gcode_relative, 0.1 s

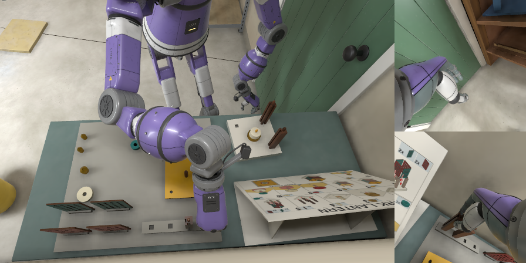R 638 -219 981, 0 0 -100, 94 -35 0, 7, tips 15 30 124, 16 60 125, 7 44 63, -10 42 56. L 168 302 471, -6 -6 -100, -64 -77 8, 40, tips 15 -19 124, 21 -74 125, 4 -74 125, -12 -75 122. Base. Camera 682 -299 1572, -41 22 -89, 43 90 2

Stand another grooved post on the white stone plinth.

T1 G91 G1 X-5.8 Y8.5 Z2.0 A0.0 B0.0 C3.4 S0.0
T2 G91 G1 X0.0 Y0.0 Z0.0 A0.0 B0.0 C0.0 S40.2
